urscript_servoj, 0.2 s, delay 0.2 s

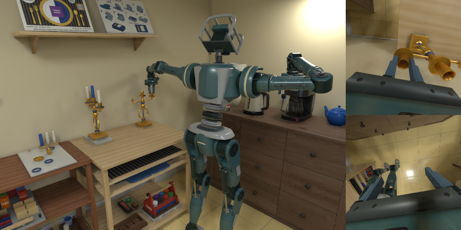R joints 114 84 -88 129 -71 108 -131, 300 -335 409, 0 0 -100, 0 -100 0, 110. L joints 29 101 -57 39 -61 81 -162, 168 804 292, 0 -1 -100, -98 18 0, 29. Torso joints 480. Base. Camera -1181 -810 696, 68 68 -28, 70 -71 -2
servoj([1.9963, 1.4648, -1.5397, 2.2568, -1.2342, 1.8845, -2.2950]) # right
rq_move(0) # right
servoj([0.4988, 1.7646, -0.9981, 0.6801, -1.0708, 1.4133, -2.8241]) # left
rq_move(187) # left
set_torso([0.480])
set_base([0.000, 0.000, 0.0000])

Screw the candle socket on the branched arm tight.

servoj([1.9949, 1.4657, -1.5409, 2.2573, -1.2362, 1.8828, -2.2960]) # right
servoj([0.5136, 1.7688, -1.0118, 0.6897, -1.0727, 1.4055, -2.1152]) # left
rq_move(152) # left
set_base([0.000, 0.000, -0.0001])
